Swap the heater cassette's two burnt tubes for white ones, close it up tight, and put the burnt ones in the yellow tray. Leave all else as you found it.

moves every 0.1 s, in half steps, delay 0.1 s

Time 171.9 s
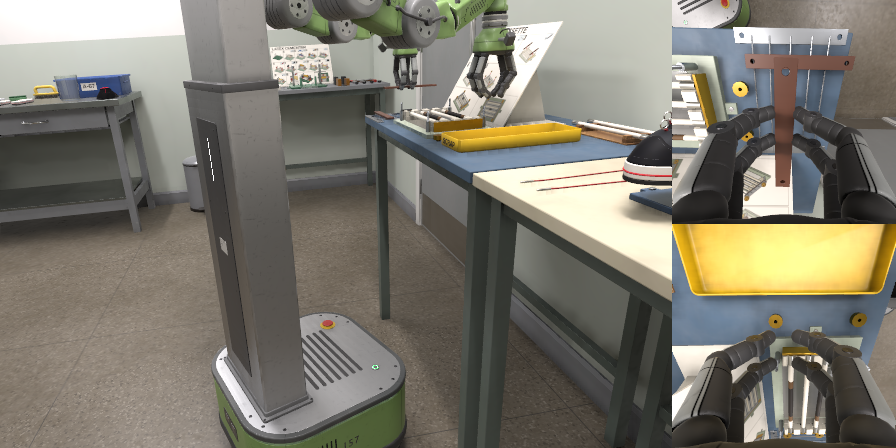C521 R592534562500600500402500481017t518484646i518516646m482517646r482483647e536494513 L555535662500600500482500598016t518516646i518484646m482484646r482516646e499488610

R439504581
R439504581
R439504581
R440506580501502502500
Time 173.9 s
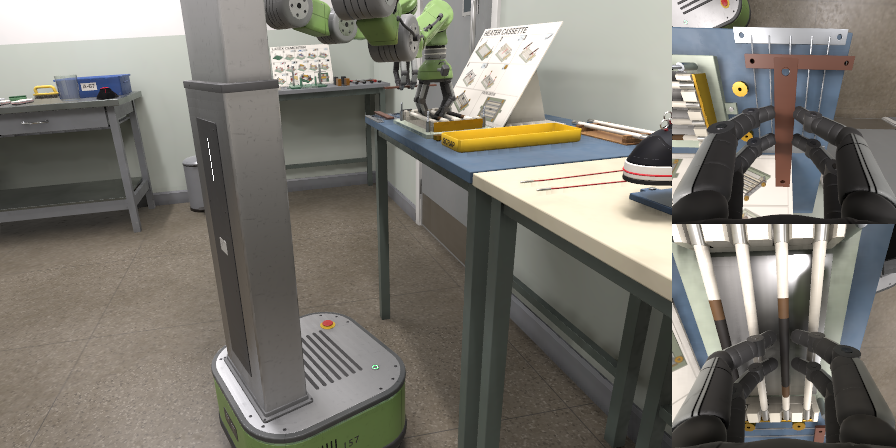C521 R567552596500600500402500481011t518487646i518514646m482514646r482486647e531500528 L554535662500600500481500598016t518516646i518484646m482484646r482516646e499488610

Rt500505500i500496500m500495500r500505500
Rt500501499i500499499m500498499r500502499
Rt500504497i500493497m500492496r500508496
Rt500509495i500487494m500486493r500514493
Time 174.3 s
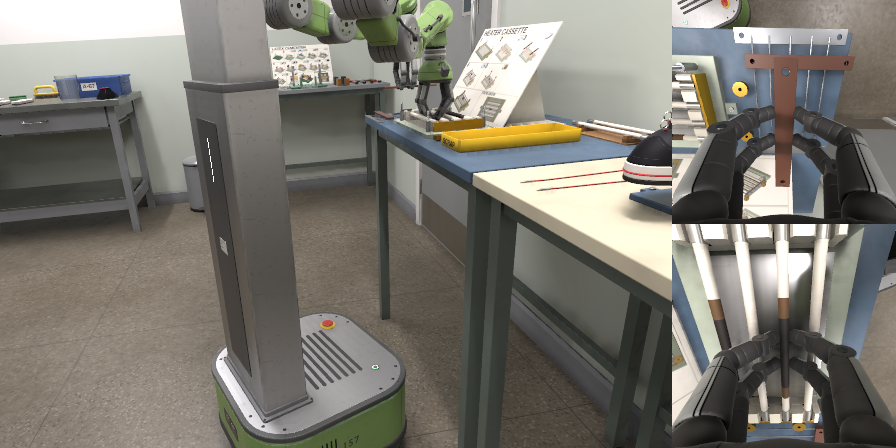C521 R567552596500600500402500481008t518489647i518513647m482513647r482488647e531500528 L554535662500600500481500598016t518516646i518484646m482484646r482516646e499488610

Rt500511495i500484493m500483492r500517492
Rm500484493r500516493
hold
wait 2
R501498494
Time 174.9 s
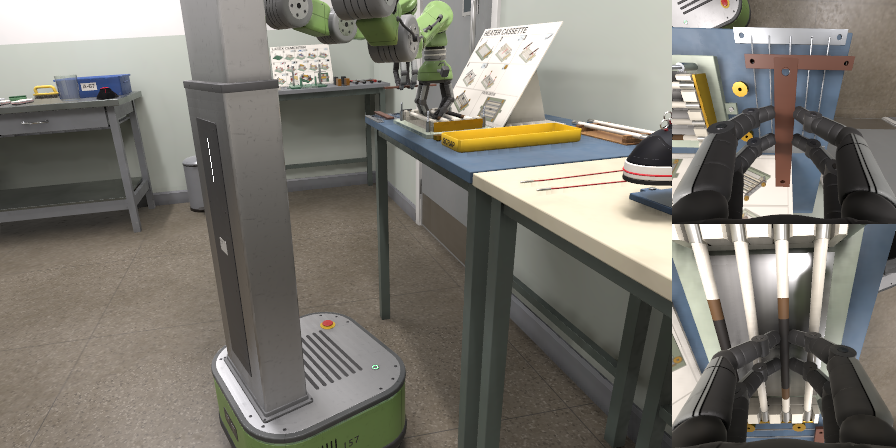C521 R567552596500600500402500481006t518490646i518512646m482511646r482490646e531500528 L554535662500600500481500598016t518516646i518484646m482484646r482516646e499488610

hold
hold
R499498496
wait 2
R499494496
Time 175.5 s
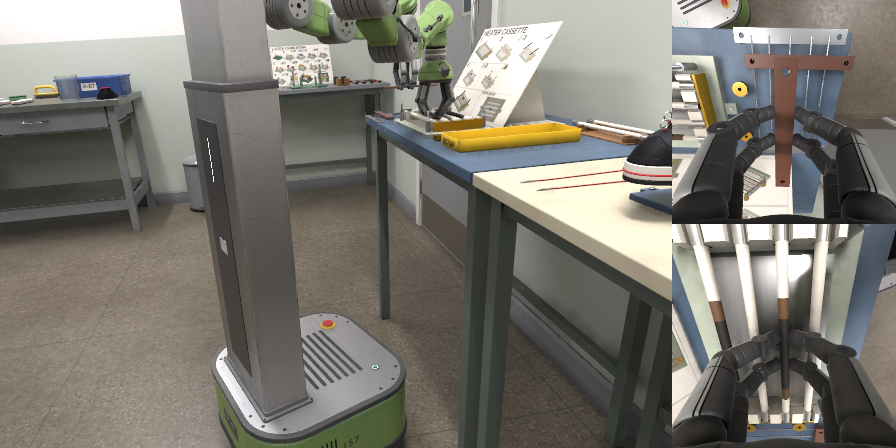C521 R567552596500600500402500481006t518490646i518512646m482511646r482490646e531500528 L554535662500600500481500598016t518516646i518484646m482484646r482516646e499488610

R499486496
R499476496
R501468494
R500458487500504500500
